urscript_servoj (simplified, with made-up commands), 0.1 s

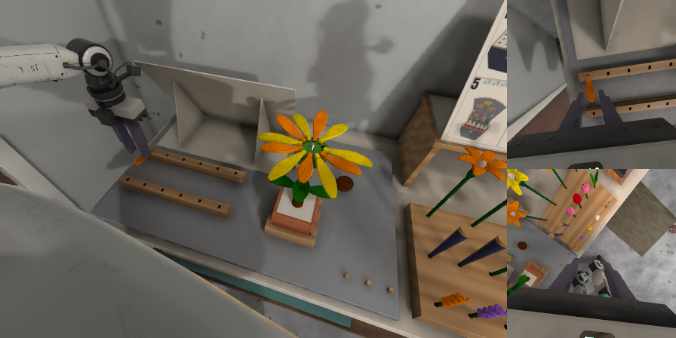R joints 133 68 -104 121 -63 104 104, 335 -300 1103, 0 0 -100, -77 -64 0, 63. L joints 100 83 -116 88 -88 74 15, 395 541 851, -1 0 -100, 17 -98 0, 36. Torso joints 367. Base. Head 28 50. Camera 137 37 1331, 56 30 -77, 47 -88 0
right: servoj([2.3261, 1.1922, -1.8224, 2.1038, -1.0991, 1.8207, 1.8120])
right: rq_move(129)
left: servoj([1.7401, 1.4465, -2.0192, 1.5400, -1.5356, 1.2961, 0.2585])
left: rq_move(183)
set_torso([0.367])
set_base([0.000, 0.000, 0.0000])
set_head([0.4949, 0.8780])

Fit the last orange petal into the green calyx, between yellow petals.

left: servoj([1.6908, 1.4289, -2.0367, 1.5115, -1.5319, 1.2238, 0.2428])
set_base([0.000, 0.000, 0.0003])
